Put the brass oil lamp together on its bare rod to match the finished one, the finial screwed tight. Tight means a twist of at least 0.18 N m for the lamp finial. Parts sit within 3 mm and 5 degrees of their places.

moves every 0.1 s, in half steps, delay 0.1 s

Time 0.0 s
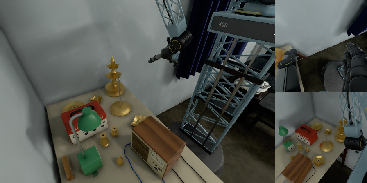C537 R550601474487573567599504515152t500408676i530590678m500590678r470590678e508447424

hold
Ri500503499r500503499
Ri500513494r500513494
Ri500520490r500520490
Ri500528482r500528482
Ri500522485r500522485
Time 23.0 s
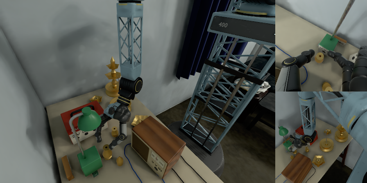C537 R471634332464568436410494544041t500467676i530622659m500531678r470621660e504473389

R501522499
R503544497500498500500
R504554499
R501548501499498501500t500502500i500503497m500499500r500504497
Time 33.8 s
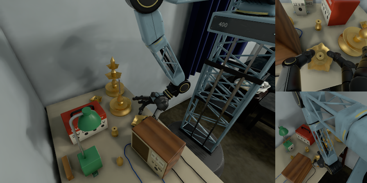C537 R514648383432569476463495593037t500469676i530624657m500529678r470625657e504502382

R501534499
R501540499e504538499
R500536500t500501500m500499500e504532496
R500526500t500505500m500495500e504524499
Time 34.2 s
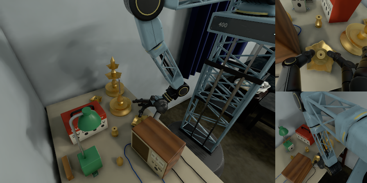C537 R514655383432569476463495593037t500469676i530624657m500529678r470625657e505509382

R500518500e503516500
R501508501499500499500m500495500e501508501
Rt500504500m500501500
R500500500t500499500m500499500
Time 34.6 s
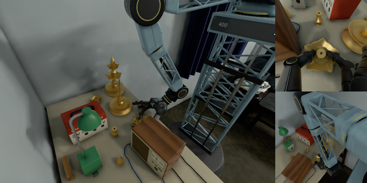C537 R514657383432569475463496593030t500473676i530624657m500526678r470625657e506511382

Rt500504499i500498502m500492498r500498502
Rt500509497i500496504m500483495r500493506
Rt500514495i500493506m500479492
R500496500i500492506r500492506
R500482500t500514496i500492506m500480493r500492506
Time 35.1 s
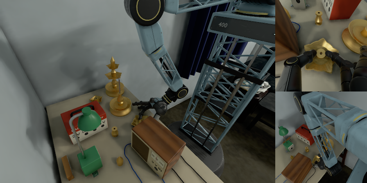C537 R514658383432569475463496593025t500474675i530620661m500523678r470619662e506511382

R499462501i500492506m500481493r500492506
R497438511501502501500i500492505r500492505
R493420525501506501500i500492505r500492505
R482408546500512500500t500514495i500492505r500492505e489410526
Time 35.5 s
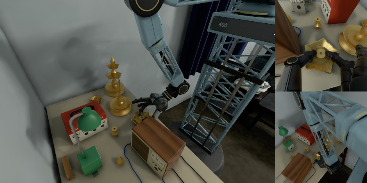C537 R514646386431569477464495593025t500474676i530608669m500523677r470608669e504500384

R471406561499516501500i500492505r500492505
R463402555499520501500i500492505r500492505
R460398536500520500500i500491504r500494503
R460396512500520500500e516368509
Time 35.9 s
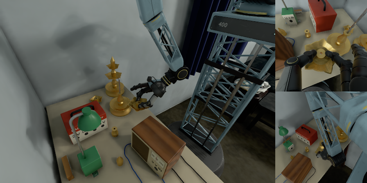C537 R507625396429569486477496597025t500474676i530599674m500523677r470599675e503476392

R462398494500518500500e529368490
R463400482501516501500i500498501r500498501e536370486
R463402480501516501500e543372488
R469412480500514500500e546384488
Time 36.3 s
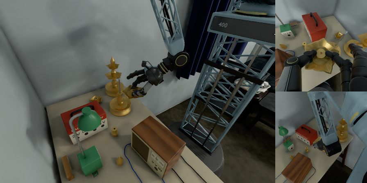C537 R499605394428569495489496599025t500474676i530595676m500523677r470597676e510449390

R473426481500508500500
R481446488
R488470495
R495486497
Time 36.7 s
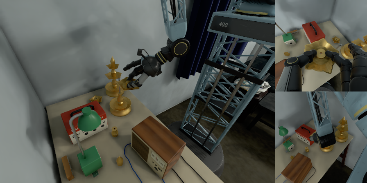C537 R495593392428569498493496600025t500474676i530594676m500523677r470596676e517433389

hold
R499496499
hold
hold
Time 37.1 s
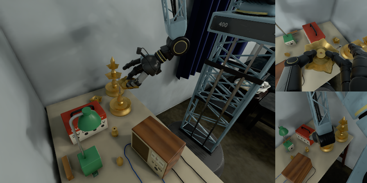C537 R494592392427569498493496600025t500474676i530594676m500523677r470596676e517433389

hold
R491500514
R481500530
R472500547500498500500
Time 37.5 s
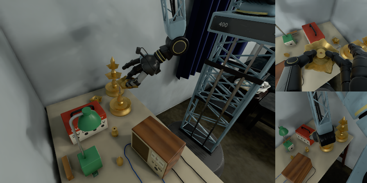C537 R492593394427569498493495600025t500474676i530594676m500523677r470596676e516433392

R467502553
R464502556500498500500
R463502557500496500500
R463502555
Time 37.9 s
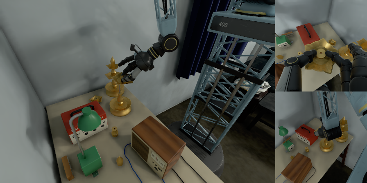C537 R485593406427569496491495599025t500474676i530594676m500523677r470596676e515432403

R469504549500498500500
R478504536
R487504522
R494504511e497508503
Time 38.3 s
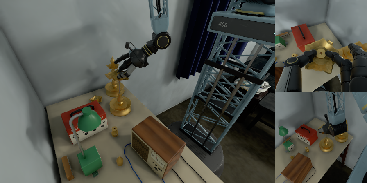C537 R480594413428569496490496599025t500474676i530594676m500523677r470596676e514433409

R499508501e496510496
R501508499e496512496
R501508499
R501508501
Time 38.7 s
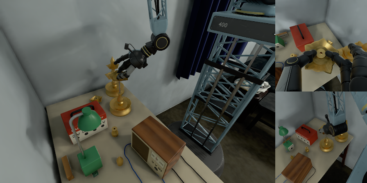C537 R479596414428569496490496599025t500474676i530594676m500523677r470596676e513435410

R500508500
R500506500
hold
hold
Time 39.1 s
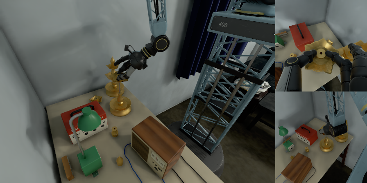C537 R479598414428569496490496599025t500474676i530594676m500523677r470596676e512436410

hold
R501518501
R501540501
R501558501
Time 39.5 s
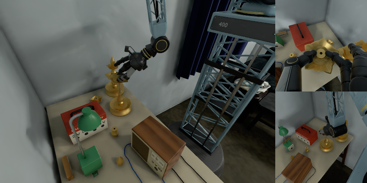C537 R479602414427569496490496599025t500474676i530594676m500523677r470596676e510441410

R501566501
R501568501m500482494r500499500e473576497
R503566500e478574496
R501558501e482564495
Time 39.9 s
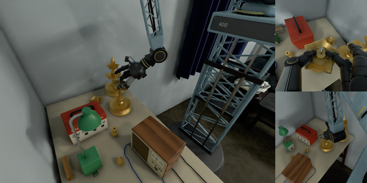C537 R479616414427569496490496599025t500474676i530594676m500523678r470595676e505456410

R501548501
R503532500
R501522501
hold
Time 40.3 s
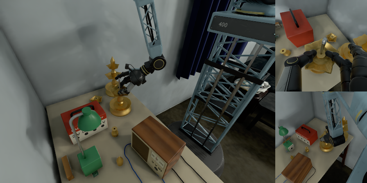C537 R479624414427569496490496599025t500474676i530594676m500523678r470595676e503464410

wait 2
R501502501t500510497m500486496
Rt500503499m500495499
R501500501t500499500m500501500
hold
Rm500501500
Rt500499500m500501500
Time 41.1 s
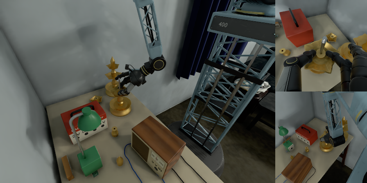C537 R479624414427569496490496599029t500472676i530594676m500525678r470595676e503464410

R500498500t500497500m500503500
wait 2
Ri500507497r500507497
R504490499t500498500i500516491m500503500r500517491
R513472499t500498500i500517491m500504500r500519489
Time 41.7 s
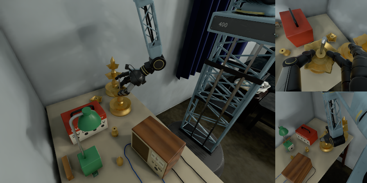C537 R479623414428569496490495599035t500469676i530597675m500527678r470598675e503463410

R526460493t500498500i500516490r500516489
R539458484i500514490r500513490
R542472460500504497500t500499500i500512490r500511491
R530488435500514492500i500509493e514474434
